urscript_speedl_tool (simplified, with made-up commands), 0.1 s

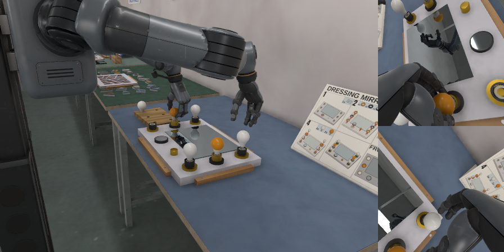R 184 335 929, -28 91 -31, 73 41 54, 68, tips 17 4 123, 27 89 124, 6 89 124, -13 40 66. L -59 405 1218, -25 91 33, -69 -40 61, 36, tips 17 -17 124, 25 -69 125, 6 -69 125, -13 -42 57. Base. Camera 507, 0 36 93, 100 -1 0

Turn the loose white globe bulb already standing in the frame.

right: speedl(in_tool([-0.015, 0.066, 0.006, -0.05, -0.34, -0.79]), a=5)
right: rq_move(74)
right: set_thumb([0.000, 0.000, 0.000])
right: set_index([0.000, 0.000, 0.000])
right: set_middle([0.000, 0.000, 0.000])
right: set_ring([0.000, 0.000, 0.000])
left: speedl(in_tool([0.009, 0.003, 0.001, 0.13, -0.80, 1.80]), a=5)
left: rq_move(200)
left: set_thumb([0.000, 0.000, 0.000])
left: set_index([0.000, 0.000, 0.000])
left: set_middle([0.000, 0.000, 0.000])
left: set_ring([0.000, 0.000, 0.000])
set_base([0.000, 0.000, 0.00])
